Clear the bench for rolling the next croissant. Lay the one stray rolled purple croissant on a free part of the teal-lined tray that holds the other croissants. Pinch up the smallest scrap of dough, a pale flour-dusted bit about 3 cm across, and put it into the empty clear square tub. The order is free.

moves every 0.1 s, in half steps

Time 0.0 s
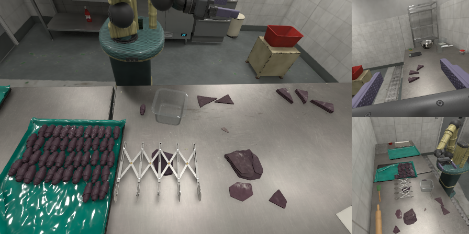C551 R550549411599507510511496401110e454492451

R500500502500500500460
R503514496500504502460
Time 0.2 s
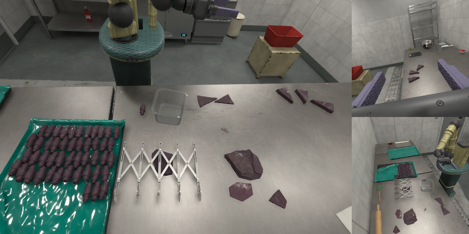C551 R550549411599507510510496401089e454492451

R510536485499508506460
R520564473500512512467
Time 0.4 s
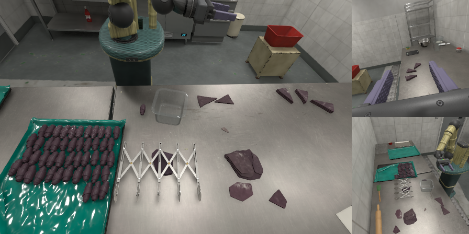C551 R551554409599510507507496400058e456492449

R526586461502518516500
R529598456501520518500
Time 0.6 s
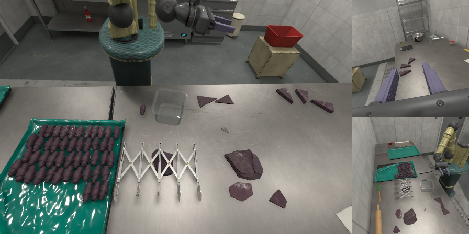C551 R554564404599517500500497400045e460494444

R529602456501520518500
R527602455501522518500
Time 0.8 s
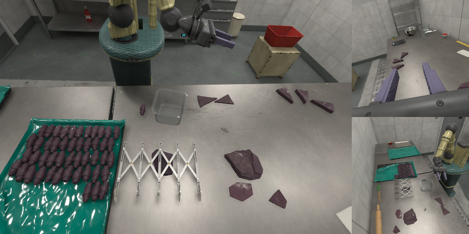C551 R558575399597523493493498400045e465498438

R527600455503522521500
R527600455503522521500
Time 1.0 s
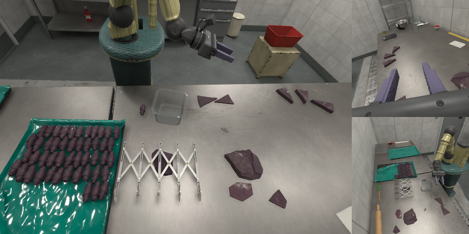C551 R561586394594531486486498401045e471501434

R525600455503522519500
R526600457504522517500
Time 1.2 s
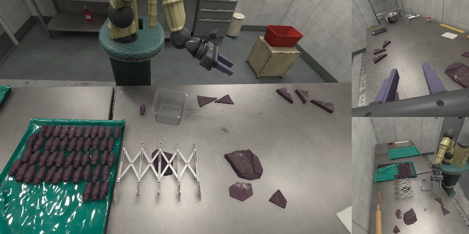C551 R563597389590537479478498402045e478506429

R526598457506522517500
R524600457508522517500
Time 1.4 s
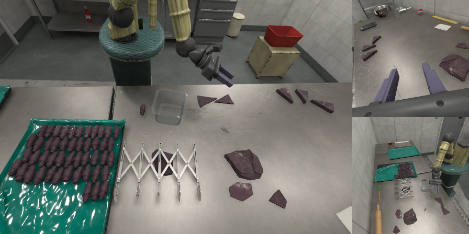C551 R566608384586543473470499405045e485512426

R524598457508522517500
R524598457508522517500
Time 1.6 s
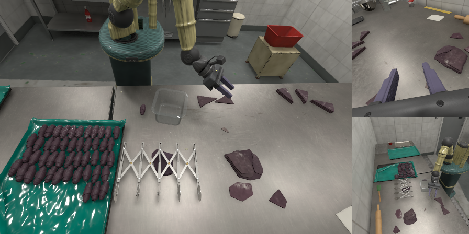C551 R569619379581549468463500407045e492518423

R524598457508522517500
R524598459508522517500e575572501
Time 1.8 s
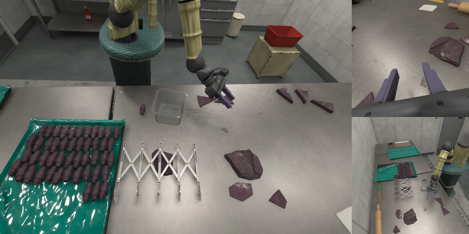C551 R572630374574556463456500410045e499526421

R524596459508522515500e582578518
R523582467508518513500e573574523
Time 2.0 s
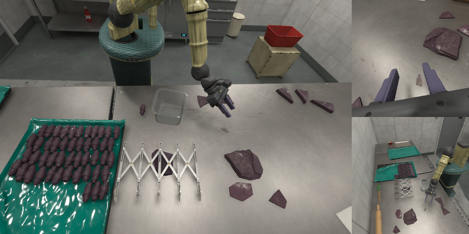C551 R574641370568561460449500414045e507534423

R516562474507514509500e554560518
R507534483503510505500e531538511
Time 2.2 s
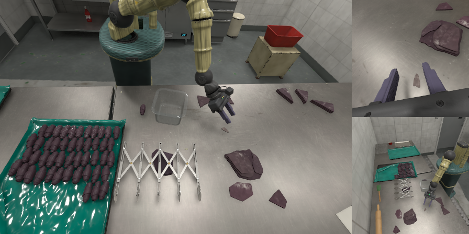C551 R576646367565564458445500416045e513540425

hold
hold
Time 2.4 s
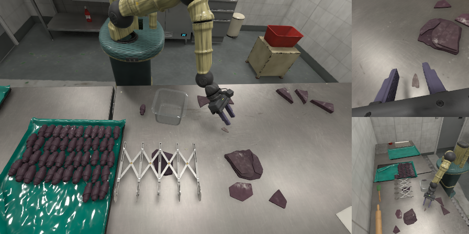C551 R576647367564564457444500417045e515542426

R500496502
hold
hold
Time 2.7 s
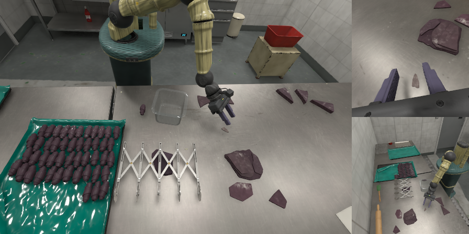C551 R576647367564564457444500417045e515542426

hold
R499496504
hold
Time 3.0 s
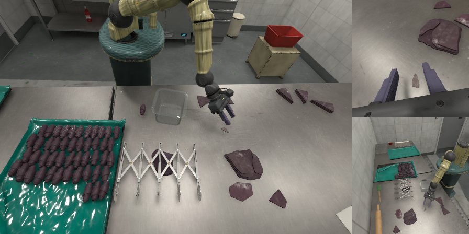C551 R576647367564564457444500417045e515542426

hold
R500502502
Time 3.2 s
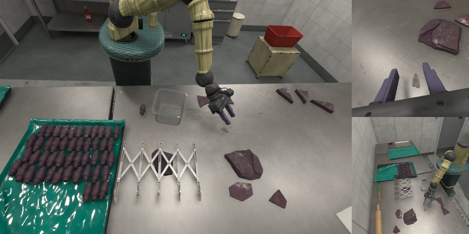C551 R576647367564564457444500417045e515542426

R502524500496500497500e523530509
R504546501495502493500e540558518
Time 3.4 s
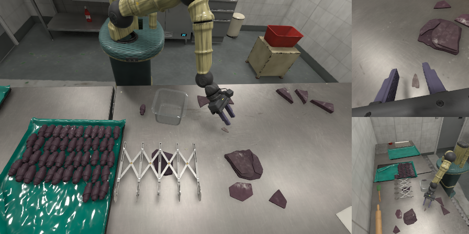C551 R576649367564563457444500417045e517544427

R504562501495502491500e552578530
R502566498495502491500e566600558
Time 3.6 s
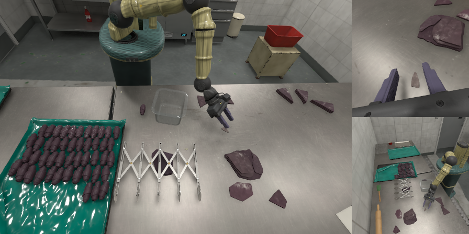C551 R577656366566561455443500418045e522552430

R502556502495502493500e566606574
R505540505e547588566
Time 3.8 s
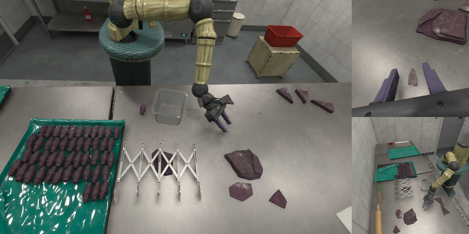C551 R577663366567558454443501418045e529563438

R502522502e526558542
R498508500498500500500
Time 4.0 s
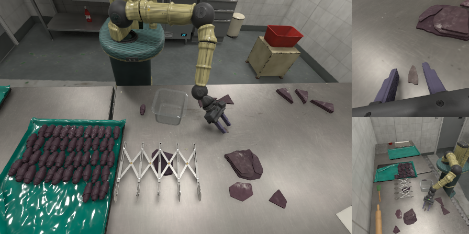C551 R577665366567558454443500418045e532570443

hold
hold
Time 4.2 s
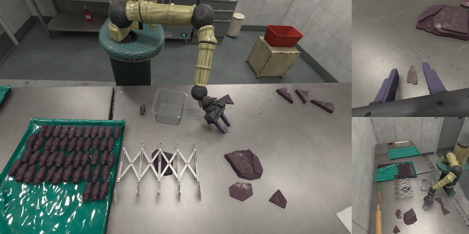C551 R577666366567557453443500418045e533570443

hold
hold
R499502504
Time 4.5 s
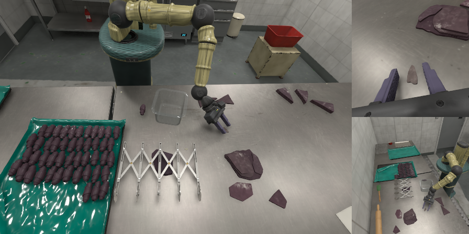C551 R577666366567557453443500418045e533570443

R499504504e503512505
Re503512505
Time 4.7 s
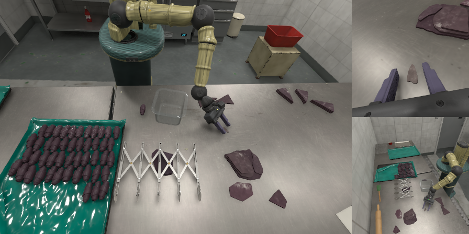C551 R577666366567557453443500418045e533571444

hold
hold
R500500502500500500466
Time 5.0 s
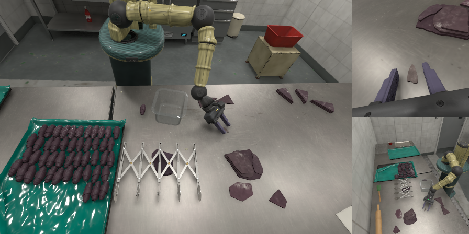C551 R577666366567557453443500418045e533572445

hold
hold
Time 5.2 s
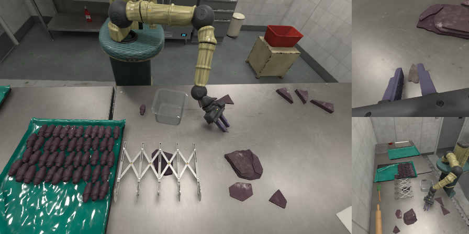C551 R577666367568557453443500418016e533572445

hold
hold
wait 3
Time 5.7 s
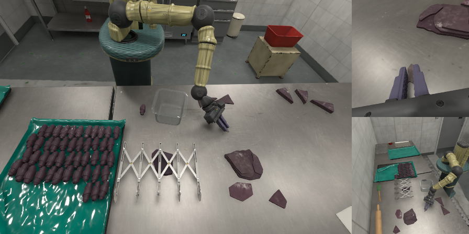C551 R577666367567557453443500418012e533572445

R498474500501498504500
R494446501505496509500
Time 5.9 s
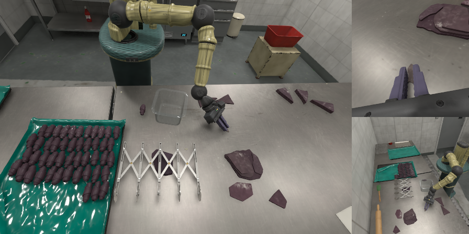C551 R577665367567558454443500418011e533570444

R477420507508494513500
R457412516512490518500e458384484
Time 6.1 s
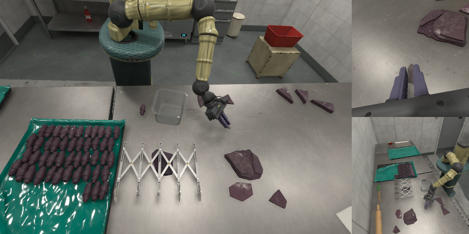C551 R575657367565562457445500416011e530559443

R436414523515488522500e446378482
R415428526515488524500
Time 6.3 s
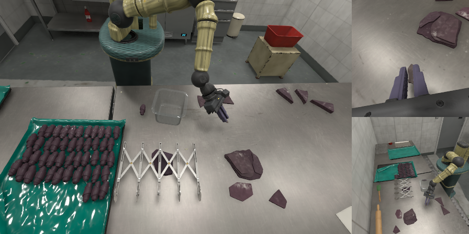C551 R569647369562569463449500414011e525546442

R403444530514488526500
R396456533514488526500
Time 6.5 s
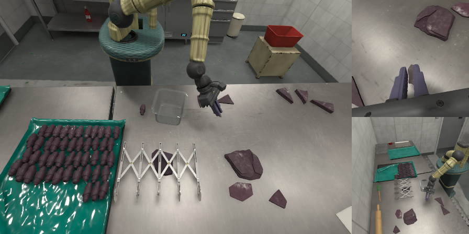C551 R559641372557576469453500412011e518535440

R392464535514488526500
R390470536514486526500e442438494
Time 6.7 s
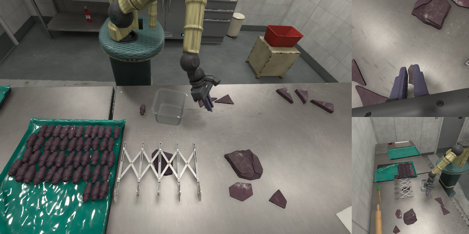C551 R548637375551583476457500410011e511526439

R386474536512486528500e449448501
R386478536512486530500e459456504
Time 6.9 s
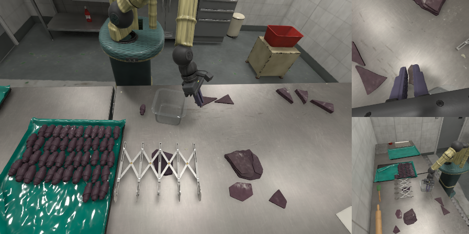C551 R536634379543588482462500408011e505521439

R386484534513486532500e471468506
R394496533511486532500e487484508
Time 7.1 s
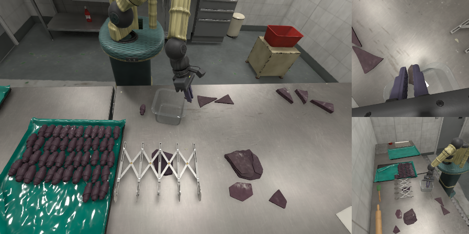C551 R524632382534593488467500406011e501516440

R424512525510488528500
R453522517507492521500
